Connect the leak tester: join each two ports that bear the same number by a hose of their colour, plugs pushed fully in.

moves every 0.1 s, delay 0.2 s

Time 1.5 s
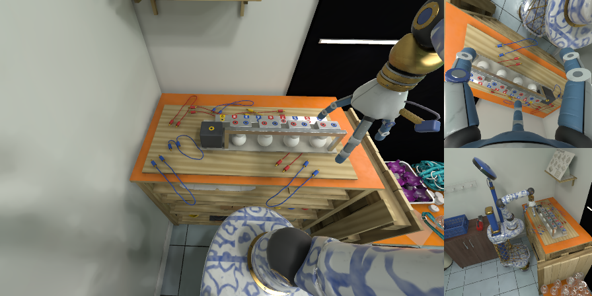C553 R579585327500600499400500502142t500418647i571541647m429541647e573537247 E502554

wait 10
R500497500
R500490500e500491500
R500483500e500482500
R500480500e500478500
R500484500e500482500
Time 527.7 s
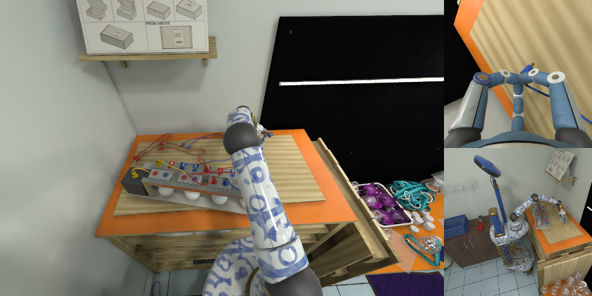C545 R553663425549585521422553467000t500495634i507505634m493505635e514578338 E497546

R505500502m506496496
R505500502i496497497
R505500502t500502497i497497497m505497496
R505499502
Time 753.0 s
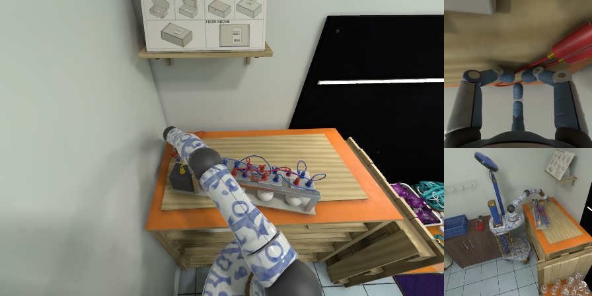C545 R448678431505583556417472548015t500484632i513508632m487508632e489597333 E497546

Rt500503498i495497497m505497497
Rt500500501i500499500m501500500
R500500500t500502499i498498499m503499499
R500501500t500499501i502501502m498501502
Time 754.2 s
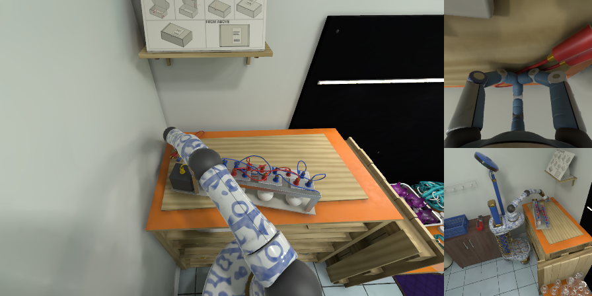C545 R448679431505583556417472548000t500492634i507504634m493504634e489598333 E497546

R500497500t500507498i493496498m507496498
R500494500t500505496i494497495m506497495
R501488500t500508494i490494492m510494492
R501484500t500511492i487492488m514492488
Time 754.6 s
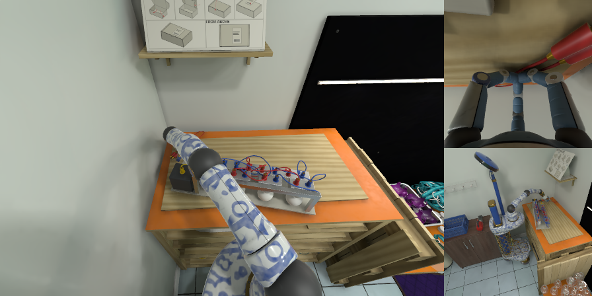C545 R448677431505583556417472548000t500494636i506504636m494504636e489597333 E497546

R500482500t500511492i486492488
R500482500t500503497i496498496m504498496
R500489500t500502498i497498497m503498497
R500496500i497497497
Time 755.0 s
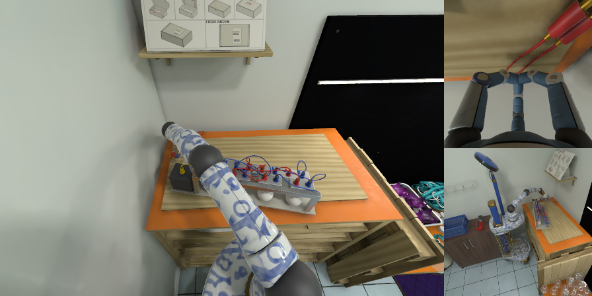C545 R448670431505583556417472548000t500494634i506504635m494504635e490593332 E497546

Rt500504497i495497496m505497496
hold
Rt500503497
hold
Rm505497496
Rt500504497
Ri495497496
Rm505497496
hold
R497503495500502500500t500501498i497498497m503499496
R492507488500505500500t500495499i503502498m497502498
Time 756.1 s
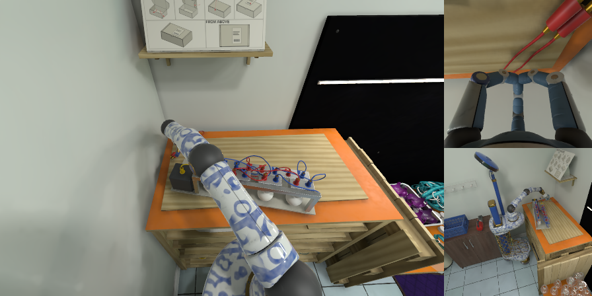C545 R448669431505583556417472548000t500493634i506504634m494504635e490592332 E497546

R489510484500506500500t500490499i508505498m492505498
R489511483500507500500t500490499i508505499m492505499
R493507488500505500500t500494500
R497503495
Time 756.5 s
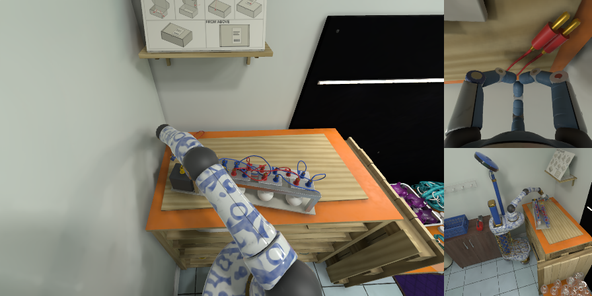C545 R444673424509583555421472555014t500485632i512508632m488508632e485594329 E497546

hold
hold
Rt500501500i500499500m500499500
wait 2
R500500500
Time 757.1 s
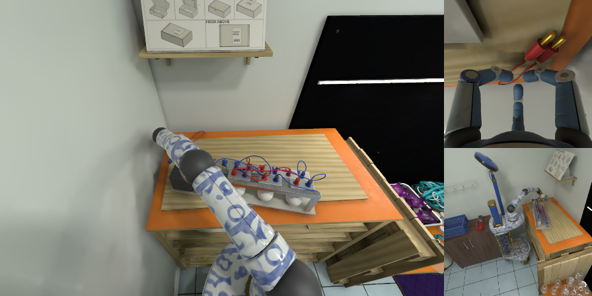C545 R444674423510583555422472556018t500483633i515509632m485509632e484594328 E497546

R500502500
R501505499
R501506499
R500505499500500501500
R500505500
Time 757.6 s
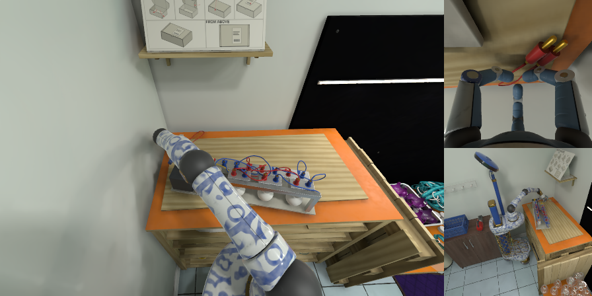C545 R444676423510583555422472556018t500483633i514509632m485509632e484595328 E497546

R500505500i501500501
R500499500i502499501
hold
Ri503498501
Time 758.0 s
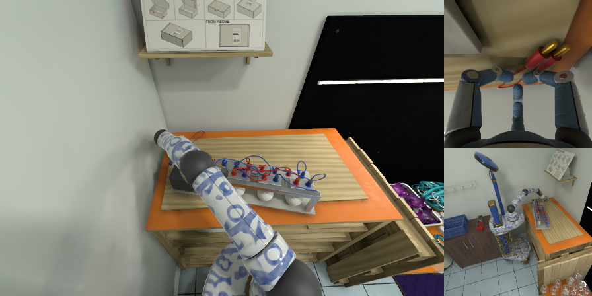C545 R444677423509583555423471557017t500483633i513509632m485509632e484595328 E497546

hold
hold
hold
Rt500503500i499498501m502499500
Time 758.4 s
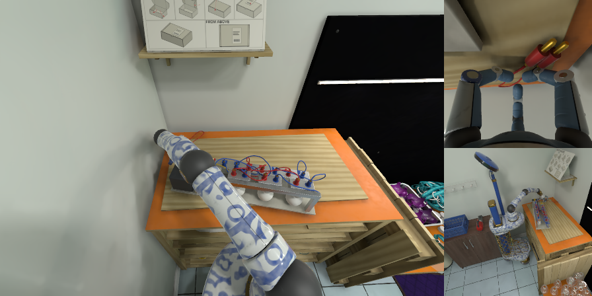C545 R444676423510583555423472556017t500483633i514508632m485509632e484595328 E497546

Rt500501499i499499499m502499499
Rt500503498i496497497m505498497
Rt500505497i493496495m508496495
Rt500506497i492496495m508495495
Ri494497497
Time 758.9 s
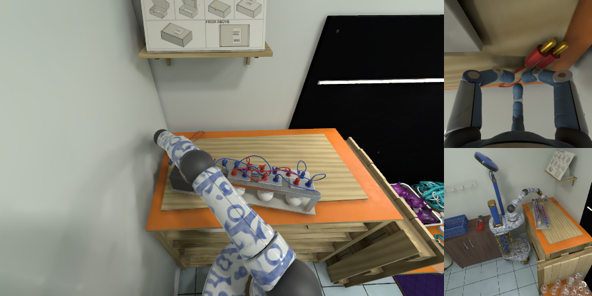C545 R444676423510583555422472556011t500486631i511506631m488507631e484595328 E497546

Rt500497503i504503504m496502504
R500500500
R500501500t500497503
hold
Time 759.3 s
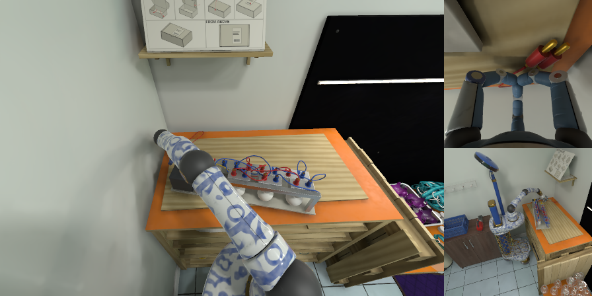C545 R444676423510583555422472556005t500489631i508505630m491505630e484595328 E497546

R500501499t500503500i499499501m502499501
Rt500505500i497497501m504498501
Rt500505500i497497501
Rt500505500i496497500m505497500
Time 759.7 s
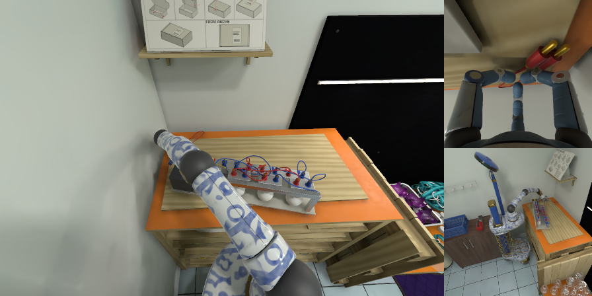C545 R444677423510583555422471556007t500489633i509507632m490506633e484595328 E497546

Rt500505500i496497500m505497500
Rt500505500i495497500m505497500
Rt500506499i494496499m506496499
R501497500t500507498i493496498m507496498
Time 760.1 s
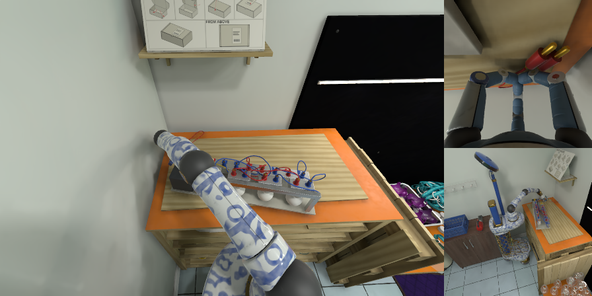C545 R444677423510583555422472556000t500493634i507504634m493504635e484595328 E497546

R501494500t500505496i494496495m506496495
R500490500t500509493i490494491m510494491
R500486500t500511491i487492488m514492488
R500483500t500511492i486492488m514492488
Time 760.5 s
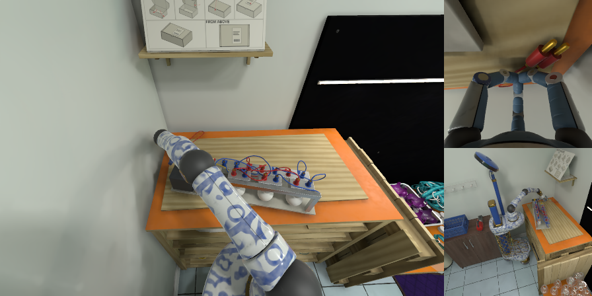C545 R444675423510583555422472556000t500494635i506504636m494504636e484593328 E497546

R500483500t500502498i497497497m503498497
R501490500t500501498i498498497m502498497
Rt500501498
Rt500503497i496498496m504498496
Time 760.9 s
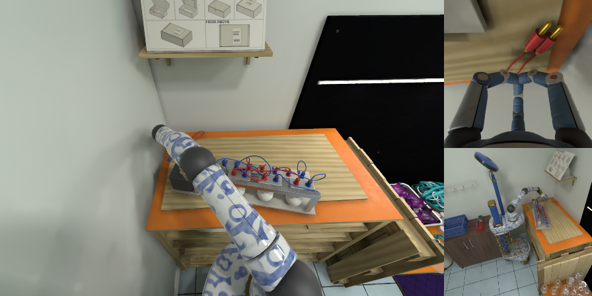C545 R444669423510583555422471556000t500494635i506504635m494504636e485590327 E497546

Ri495497496m505497496
hold
R499501501t500497499i501500498m499501498
R499502502t500485500i512507499m488507499
R499503504500499500500t500477501i519511499m481511499
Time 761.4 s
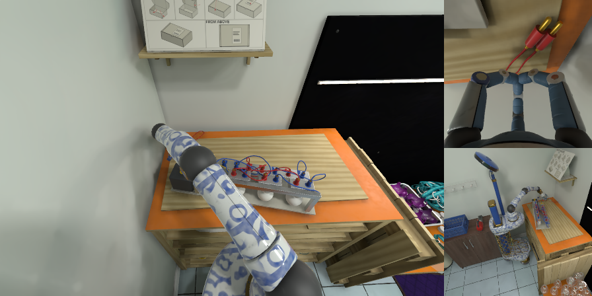C545 R444669423510583555422472556000t500493633i507505634m493504634e485590328 E497546

R498504505500498500500t500480501i517510500m483510500
R497506505500498500500
R497506506500498500500t500497499
R498506506500498499500i502500500m499500500
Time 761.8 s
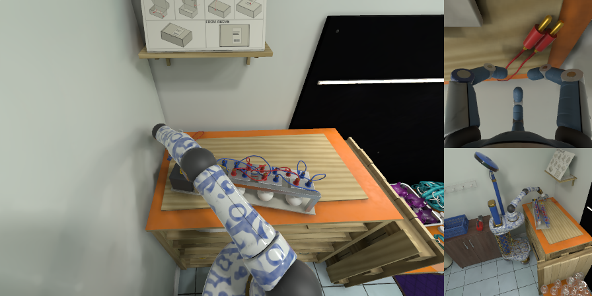C545 R443671425509583555421472555043t500470634i525515633m475515633e485594329 E497546

R498505506t500501499
R498504504500499500500
R499502502
R500501501500499500500
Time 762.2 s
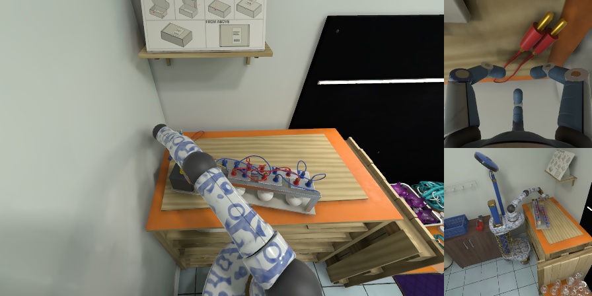C545 R442673427508583555420473553044t500470633i526515633m474515633e485600331 E497546

hold
hold
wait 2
R500501500
R500503500501500501500
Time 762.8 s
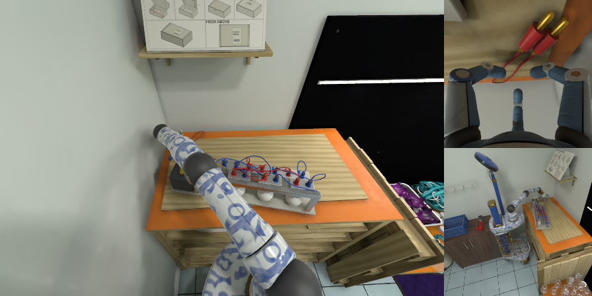C545 R442673428508583555419473553044t500470633i526515633m474515633e485600331 E497546

R500505500
R500505499
R500506500
R500505500
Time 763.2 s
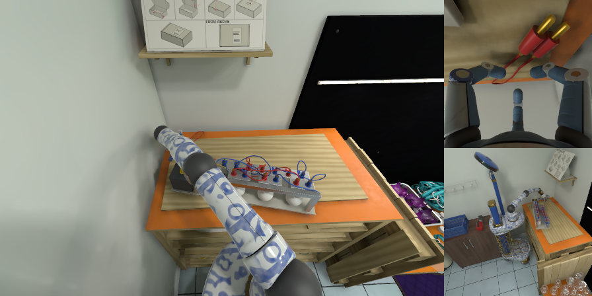C545 R442675428507583556420472552044t500470633i526515633m474515633e485600331 E497546

R500504500
R500503500
R500503500
R500504500
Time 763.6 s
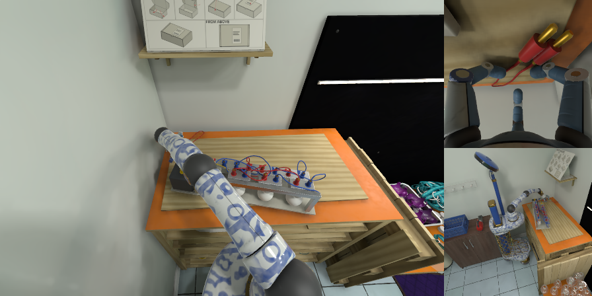C545 R442677428507583556420472552044t500470633i526515633m474515633e485602331 E497546

R500504500
R500500500
hold
hold
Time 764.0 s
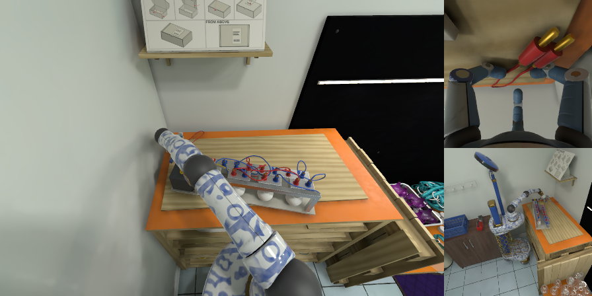C545 R442678428507583556420472552044t500470633i526515633m474515633e485603331 E497546

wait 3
Rt500501500i498499500m501499500
R500501500t500503500i497499500m503498500
Rt500503499i497499499m503498499
Rt500505498i495497497m506497497
Rt500507497i492496496m508496495
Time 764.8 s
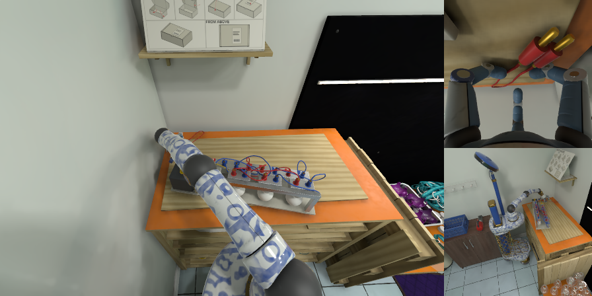C545 R442678428507583556420472552040t500472633i524514633m476513633e485602331 E497546

R500501500t500507498i492495496m508496496
R500501500500500500500t500506498m506497497
Rt500497503i504502504m495502504
Rt500495503i506503504
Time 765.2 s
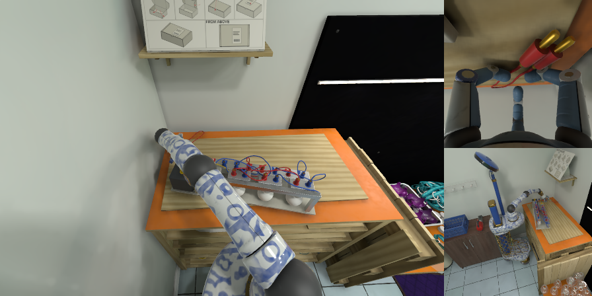C545 R442678428507583556420472552022t500480630i516509628m485509628e485603331 E497546

Rt500496503i504502504m496502504
Ri501501501m499501501
Rt500500501i498499500m502499500
Rt500502500i497498498m503498498
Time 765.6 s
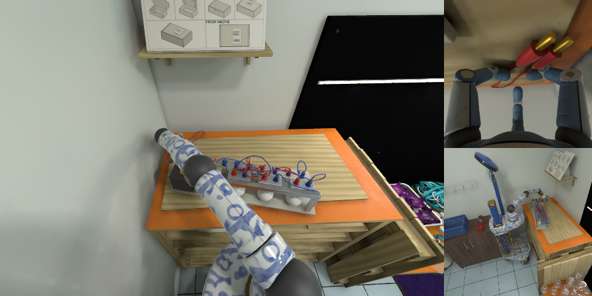C545 R442678428507583556420472552031t500478632i521512633m479512633e485603331 E497546

R500501501t500502501i498499500m502499500
R500501501t500501500i498499499m502499499
Rt500503499i495497498m505497498
Rt500505497i492495495m508495495
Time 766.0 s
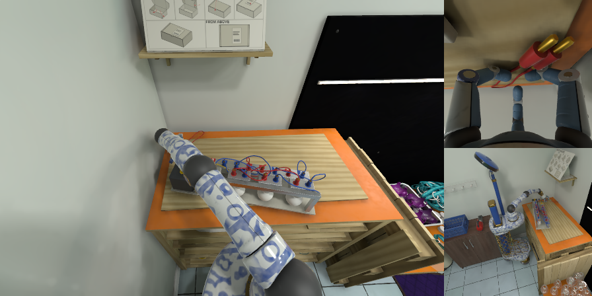C545 R442678428507583555420472552025t500480632i518510632m482510632e485603331 E497546

Rt500504498i494496496m506496496
R500500500t500501500i498499500m502499500
Ri501501502m499501502
R500500500t500500501i501501502m499501502
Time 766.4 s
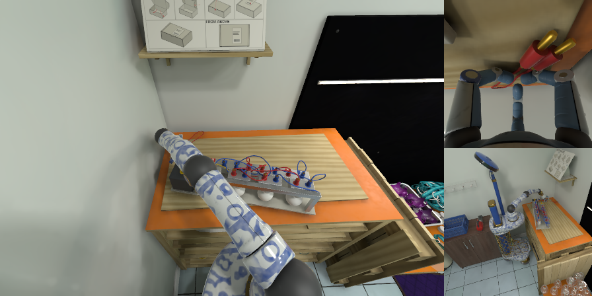C545 R442679428507583556420472552012t500484630i512506628m488506628e485603331 E497546

Rt500501501i499500501m501500501
Rt500502500
R500500500t500502500i498499500m502499500
R500501500t500502500i498499499m502499499
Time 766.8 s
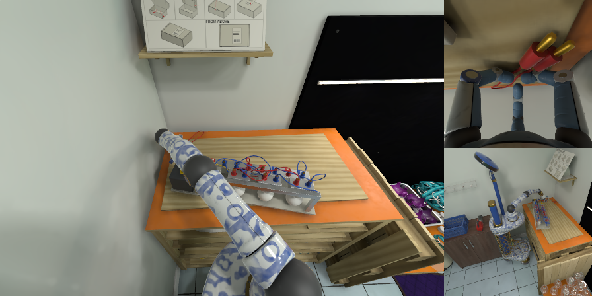C545 R442679428507583556420472552012t500485631i512507630m488507630e485603331 E497546

Rt500502500i498499499m502499499
Ri499499500m501499500
hold
hold
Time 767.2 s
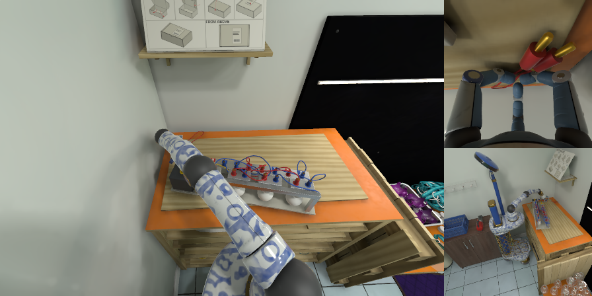C545 R442679428507583556420472552008t500487630i510506629m490506630e485604331 E497546

R500501500t500501500i499499500m501500500
hold
Rt500501500i499499500m501499500
Rt500502500i498499499m502498499
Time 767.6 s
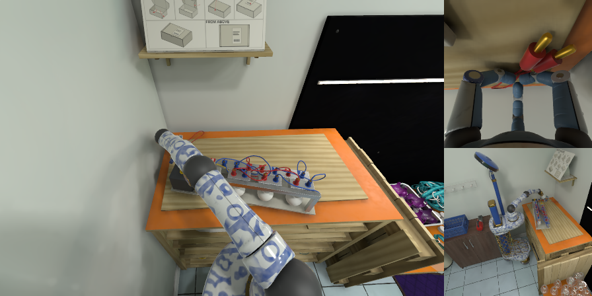C545 R442679428507583556420472552006t500488630i509505630m491506630e485604331 E497546

Rt500503500i497498499m503498499
R500498500t500503499i497498498m504498498
R500494500t500503499i496498499
R500489500i497499499m503499499
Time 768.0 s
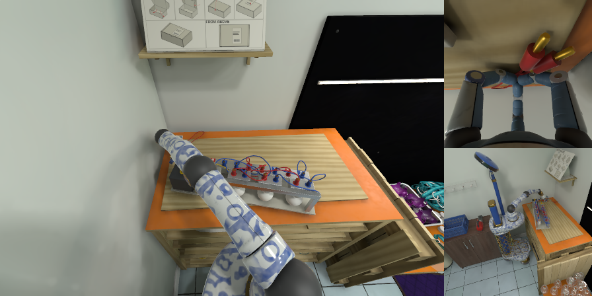C545 R442679428507583555420472552002t500490630i508504629m493504629e485603331 E497546

R500486500t500501500i498499500m502500500
R500483500t500502500i497499499m503499499
R501484500t500502503i498500503m502500503
R501491500t500503502i498499502
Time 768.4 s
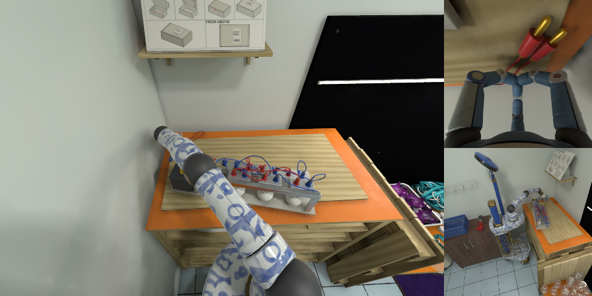C545 R441673428507583556420472552001t500491630i507504630m493503630e485600331 E497546

Rt500504501i497498501m503499501
Rt500502498i498499498m503499498
R500500499499501502500t500502497i497498497m503498497
R500500496498504507500t500497498i502501498m498501498
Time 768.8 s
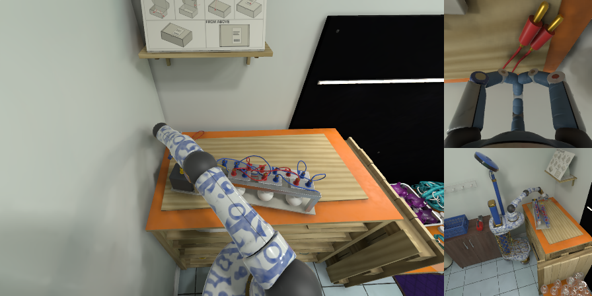C545 R442671428507583556420472552000t500492634i507504633m493504633e485598330 E497546

R499499493495509513500t500489501i509505500m491505500
R498500489491515521500t500486502i512507501m488507501
R497501487487520527500t500489500i510506501m490506501
R498501484484523529500m494504500
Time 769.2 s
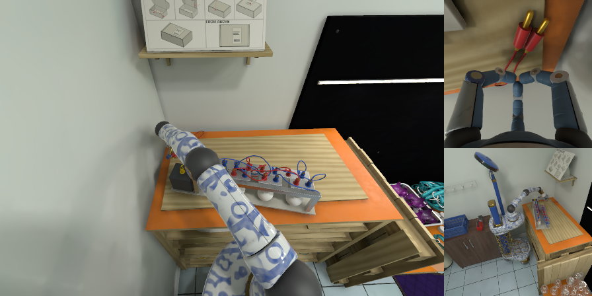C545 R441671425498587549434462565017t500482634i514508632m486508633e489593332 E497546

R498500484482523529500
R497500484480523528500
R497501486480521524500
R498501489484516517500
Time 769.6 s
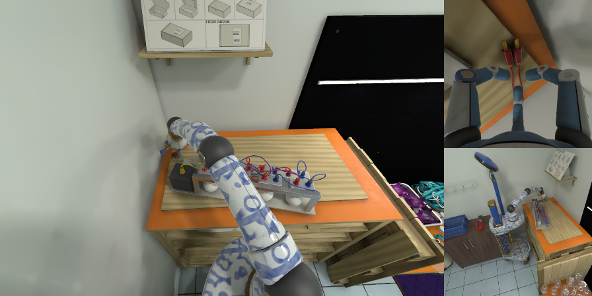C545 R439672417473592530479464591029t500477633i519511633m481511633e500586336 E497546

R499501493489510511500
R499501497495504506500
hold
hold
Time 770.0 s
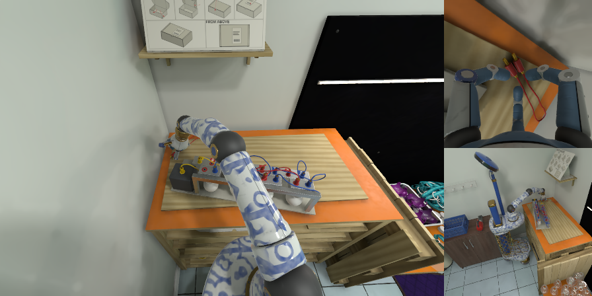C545 R437672414461590520500478598029t500477633i519511633m480512633e505586338 E497546

hold
R501499500
hold
hold
hold
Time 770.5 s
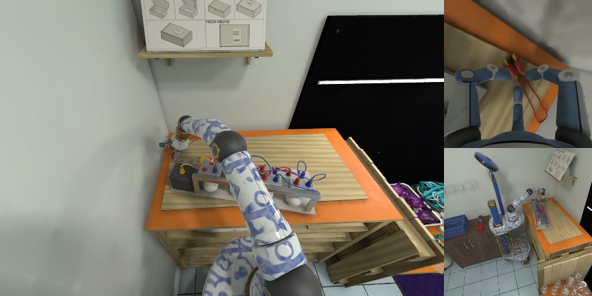C545 R438672414461590520500478598029t500477633i519511633m480512633e506586339 E497546

R500501499t500501500m501499500
R500502497
R500503496
R501504496
R501503496500501500500
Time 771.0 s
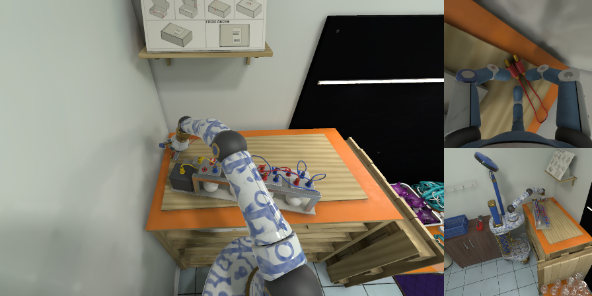C545 R437673413461590520500478598028t500478633i519511633m481511633e506586338 E497546

R500503497
R500505498
R500506500
R500505501
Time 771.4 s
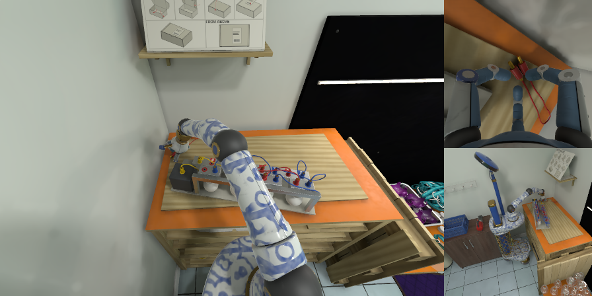C545 R438675411461590520500478598028t500478633i519511633m481511633e506585338 E497546

R500505500
R500505500
R500505500
R500504500
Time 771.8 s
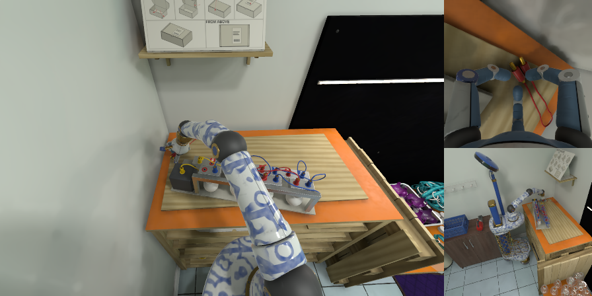C545 R438677412461590520500478598028t500478633i519511633m481511633e505587339 E497546

R500503500
R500503500
R500503499
R500500500
